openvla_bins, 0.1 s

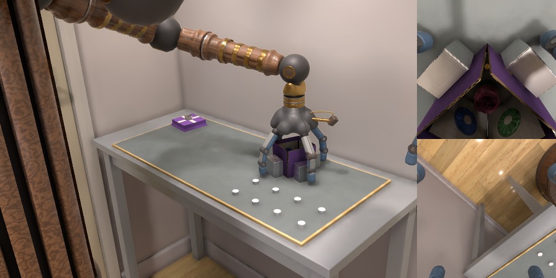R 447 61 698, 7 92 39, -64 -26 72, 195, tips 0 -110 179, 109 0 179, 0 109 179, -109 0 179. L 254 69 1252, 7 92 39, 31 35 -88, 179, tips 0 99 179, 98 -1 179, 0 -100 180, -99 -2 180. Camera 598, -7 -92 -39

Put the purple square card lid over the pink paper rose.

128 128 128 128 128 128 255 128 128 128 128 128 128 128 128 128 128 128 128 128 128 128 128 128 128 251 128 128 128 128 128 128 128 129 128 128 128 128
